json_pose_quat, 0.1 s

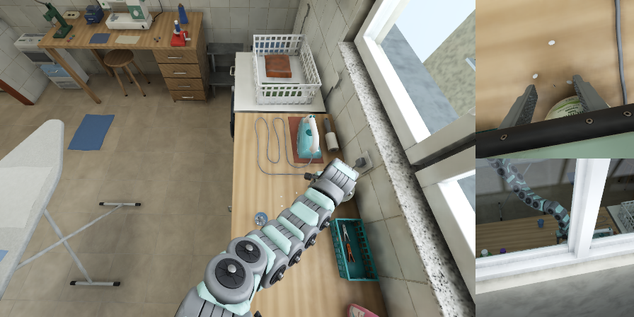R 681 -134 30, -1 0 -100, 86 51 -1, 60. Base. Camera 274 34 893, 39 24 -89, 53 -85 0
{"arm": {"position": [0.681, -0.134, 0.030], "rotation": [0.004, -0.494, -0.870, 0.002], "gripper": 0.060}, "base": [0.000, 0.000, 0.000]}

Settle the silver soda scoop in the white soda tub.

{"arm": {"position": [0.682, -0.134, 0.027], "rotation": [0.003, -0.494, -0.870, 0.002]}}
